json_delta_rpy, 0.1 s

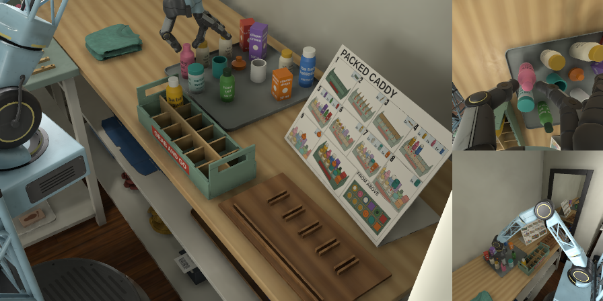R 703 157 923, 4 -1 -100, 91 -40 4, 32, tips 0 -29 175, 30 125 157, 0 26 178, -30 125 157. Base. Camera -224 -967 1778, 52 53 -67, 72 -70 0

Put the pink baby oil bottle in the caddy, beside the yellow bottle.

{"arm": {"position": {"x": 0.1, "y": 0.1, "z": -0.7}, "grip": 0.17, "middle": {"middle_x": 0.0, "middle_y": -1.0, "middle_z": 0.0}}}
